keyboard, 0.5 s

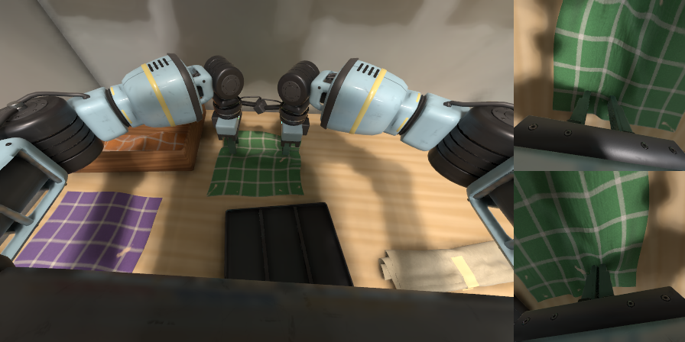R 88 417 370, 0 100 0, 8 0 100, 2. L -70 416 390, 1 100 -1, -9 -1 -100, 32. Base. Head 3 55. Camera 430, 0 82 57, 100 0 0

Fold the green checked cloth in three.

R> z3 L> f4
